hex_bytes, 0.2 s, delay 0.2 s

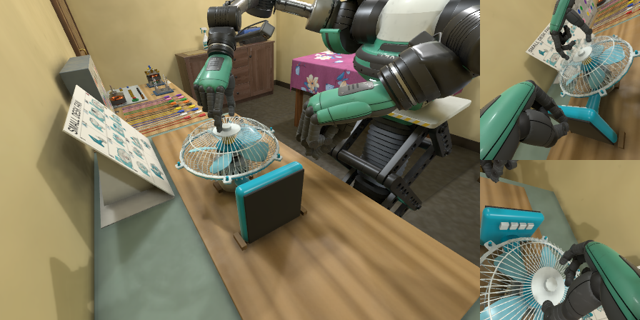R -55 213 485, -1 100 -1, -30 -1 -95, 46, tips 18 9 121, 18 91 124, 5 50 103, -10 40 66, -22 39 59. L 106 210 316, -23 97 10, 91 24 -33, 0, tips 15 -40 124, 17 -52 125, 6 -44 68, -10 -41 60, -21 -40 55. Base. Camera 1246, -5 57 82, 100 9 0

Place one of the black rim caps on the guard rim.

8008008008008008000008008008007FB8087F280484A7F2800800800800800800800800800800800800FFF800800800800800800800800800800800800800800800800800800
